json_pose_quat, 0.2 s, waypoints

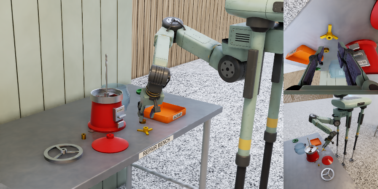R 527 187 88, 44 -31 -84, 57 82 0, 38. Base. Camera -368 1381 645, 58 -76 -30, -79 -62 2
{"arm": {"position": [0.527, 0.187, 0.088], "rotation": [0.268, 0.289, 0.915, -0.084], "gripper": 0.038}, "base": [0.000, 0.000, 0.000]}

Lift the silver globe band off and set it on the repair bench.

{"arm": {"position": [0.552, 0.176, 0.131], "rotation": [0.228, 0.210, 0.949, -0.051], "gripper": 0.034}}
